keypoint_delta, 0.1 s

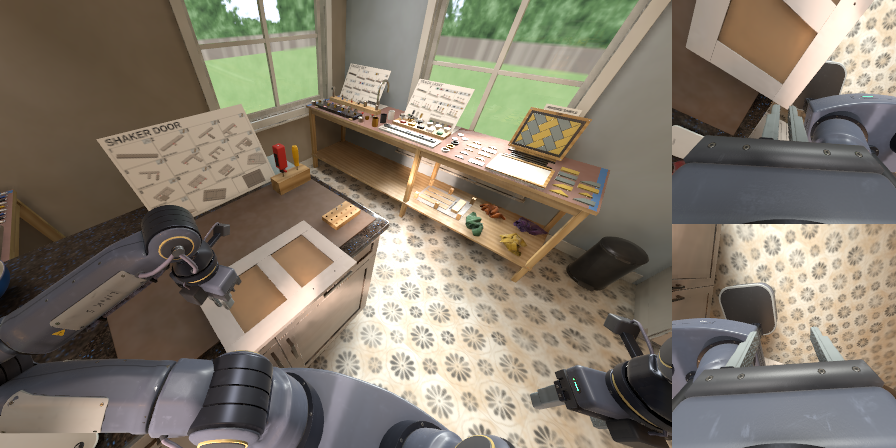R 382 475 46, 1 100 0, 96 -1 -29, 75. L -249 475 232, 1 100 0, 96 -1 -28, 12. Base. Head 16 45. Camera 1597, 0 70 71, 100 0 0

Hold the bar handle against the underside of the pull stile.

R499500500501500500501499500 L499500500505500498496500501 B492505467 E500500
